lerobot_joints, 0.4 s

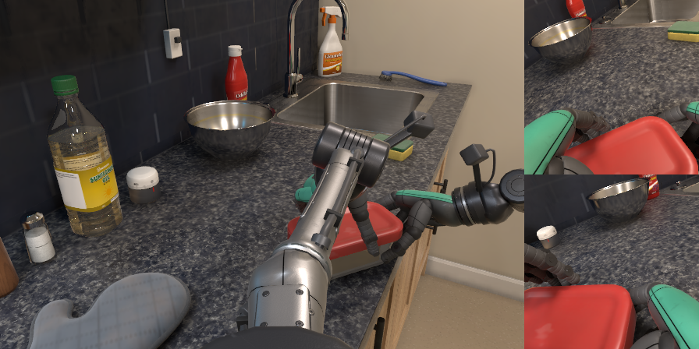R joints 27 114 -67 133 135 26 23, 403 -361 25, 52 59 -62, 75 -67 -1, 69, tips 14 7 124, 23 93 126, 6 89 125, -10 43 56, -22 42 51. L joints 89 -11 -89 70 67 -49 55, 432 -314 74, -19 -29 -94, -78 62 -3, 96, tips 15 16 121, 21 -109 122, 4 -111 123, -13 -111 119, -28 -107 100. Torso joints 277. Camera 278 208 429, 45 -77 -45, -87 -49 -3
{"right_j1.pos": 26.8, "right_j2.pos": 114.3, "right_j3.pos": -67.1, "right_j4.pos": 132.9, "right_j5.pos": 135.2, "right_j6.pos": 25.5, "right_j7.pos": 23.2, "right_grip.pos": 72, "right_thumb_x.pos": 14.5, "right_thumb_y.pos": 6.5, "right_thumb_z.pos": 124.3, "right_index_x.pos": 23.1, "right_index_y.pos": 93.0, "right_index_z.pos": 126.2, "right_middle_x.pos": 5.7, "right_middle_y.pos": 88.5, "right_middle_z.pos": 125.1, "right_ring_x.pos": -10.3, "right_ring_y.pos": 42.9, "right_ring_z.pos": 56.2, "right_little_x.pos": -21.9, "right_little_y.pos": 41.7, "right_little_z.pos": 51.0, "left_j1.pos": 89.0, "left_j2.pos": -10.9, "left_j3.pos": -89.4, "left_j4.pos": 69.9, "left_j5.pos": 67.2, "left_j6.pos": -49.3, "left_j7.pos": 54.8, "left_grip.pos": 100, "left_thumb_x.pos": 14.7, "left_thumb_y.pos": 15.9, "left_thumb_z.pos": 121.3, "left_index_x.pos": 21.0, "left_index_y.pos": -109.4, "left_index_z.pos": 122.2, "left_middle_x.pos": 3.6, "left_middle_y.pos": -110.7, "left_middle_z.pos": 123.0, "left_ring_x.pos": -12.8, "left_ring_y.pos": -110.6, "left_ring_z.pos": 119.4, "left_little_x.pos": -28.1, "left_little_y.pos": -107.3, "left_little_z.pos": 99.6, "t1.pos": 277.4}

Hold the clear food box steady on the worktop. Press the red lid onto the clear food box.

{"right_j1.pos": 26.8, "right_j2.pos": 114.4, "right_j3.pos": -67.1, "right_j4.pos": 132.9, "right_j5.pos": 135.2, "right_j6.pos": 25.5, "right_j7.pos": 23.3, "right_grip.pos": 57, "right_thumb_x.pos": 16.3, "right_thumb_y.pos": 20.5, "right_thumb_z.pos": 123.6, "right_index_x.pos": 22.4, "right_index_y.pos": 87.1, "right_index_z.pos": 126.8, "right_middle_x.pos": 5.9, "right_middle_y.pos": 80.6, "right_middle_z.pos": 124.2, "right_ring_x.pos": -10.4, "right_ring_y.pos": 43.2, "right_ring_z.pos": 56.1, "right_little_x.pos": -21.2, "right_little_y.pos": 40.8, "right_little_z.pos": 51.6, "left_j1.pos": 88.2, "left_j2.pos": -12.4, "left_j3.pos": -89.4, "left_j4.pos": 66.8, "left_j5.pos": 67.8, "left_j6.pos": -48.5, "left_j7.pos": 52.8, "left_grip.pos": 100, "left_thumb_x.pos": 14.8, "left_thumb_y.pos": 15.8, "left_thumb_z.pos": 121.3, "left_index_x.pos": 20.9, "left_index_y.pos": -109.3, "left_index_z.pos": 122.3, "left_middle_x.pos": 4.6, "left_middle_y.pos": -109.7, "left_middle_z.pos": 124.0, "left_ring_x.pos": -12.9, "left_ring_y.pos": -110.2, "left_ring_z.pos": 119.7, "left_little_x.pos": -28.1, "left_little_y.pos": -107.5, "left_little_z.pos": 99.3, "t1.pos": 277.5}
